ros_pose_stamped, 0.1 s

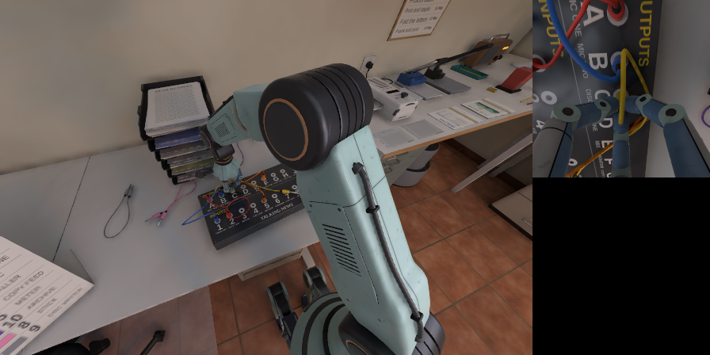R 479 176 827, 0 0 -100, 91 -42 0, 7, tips 0 -11 146, 10 5 146, -10 5 146. Base. Camera 52 184 1394, 58 -21 -79, -34 -94 0
pose: {position: {x: 0.4788, y: 0.1756, z: 0.8275}, orientation: {x: 0.843, y: 0.538, z: -0.002, w: 0.001}}
gripper: {position: 0.0066}
thumb: {thumb_x: 0.0000, thumb_y: -0.0115, thumb_z: 0.1457}
index: {index_x: 0.0098, index_y: 0.0053, index_z: 0.1461}
middle: {middle_x: -0.0098, middle_y: 0.0054, middle_z: 0.1463}
base: {forward: 0.0000, left: 0.0000, turn_left: 0.000}

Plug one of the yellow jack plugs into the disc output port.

pose: {position: {x: 0.4778, y: 0.1759, z: 0.8265}, orientation: {x: 0.843, y: 0.538, z: -0.004, w: 0.000}}
gripper: {position: 0.0174}
thumb: {thumb_x: 0.0000, thumb_y: -0.0195, thumb_z: 0.1467}
index: {index_x: 0.0168, index_y: 0.0093, index_z: 0.1461}
middle: {middle_x: -0.0158, middle_y: 0.0094, middle_z: 0.1463}
base: {forward: 0.0000, left: 0.0001, turn_left: 0.000}
